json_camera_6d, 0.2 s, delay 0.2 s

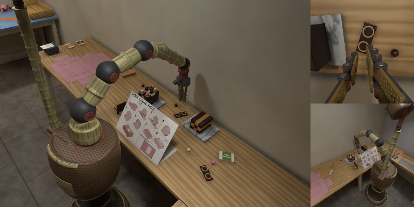R 202 -35 1701, 4 83 55, -67 -39 63, 16. Base. Camera 1222, 7 -76 -65
{"arm": {"position": [0.202, -0.035, 1.701], "rotation": [-0.737, 0.400, -0.545, -0.674, -0.386, 0.630], "gripper": 0.016}, "base": [0.000, 0.000, 0.000]}

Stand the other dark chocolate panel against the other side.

{"arm": {"position": [0.117, -0.092, 1.725], "rotation": [-0.752, 0.392, -0.529, -0.658, -0.423, 0.622], "gripper": 0.019}, "base": [0.000, 0.000, 0.000]}
